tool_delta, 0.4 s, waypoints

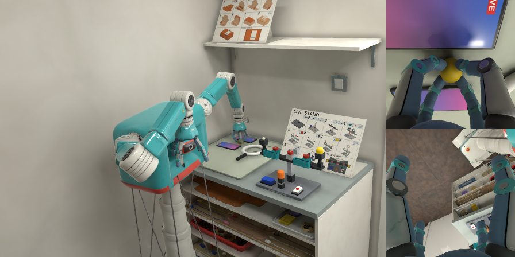R -78 574 1295, 0 100 0, 53 0 85, 126, tips 0 -73 123, 72 0 123, 0 72 123, -72 0 123. L 200 935 2274, 0 100 0, 100 0 -1, 22, tips 0 18 122, 17 0 122, 0 -18 122, -18 0 122. Base. Camera 961, -4 34 94, 99 11 0

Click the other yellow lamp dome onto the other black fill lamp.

R500500500 L470510470509490515485t500476484i467500475m500534474r533500476 B500500500
